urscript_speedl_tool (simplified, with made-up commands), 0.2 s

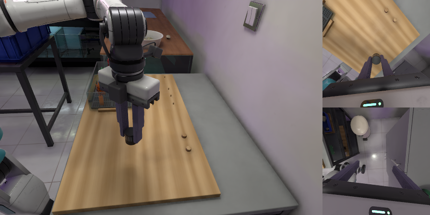R -98 253 -207, 0 100 0, -8 0 -100, 128. L -56 343 346, 0 100 -1, 86 -1 -51, 31. Base. Camera 486, 4 59 80, 100 -6 0

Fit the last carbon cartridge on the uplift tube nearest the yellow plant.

right: speedl(in_tool([0.000, 0.000, 0.000, 0.00, 0.00, 0.00]), a=5)
right: rq_move(0)
left: speedl(in_tool([0.201, -0.175, -0.064, -0.01, 0.03, -0.07]), a=5)
left: rq_move(255)
set_base([0.000, 0.000, 0.00])
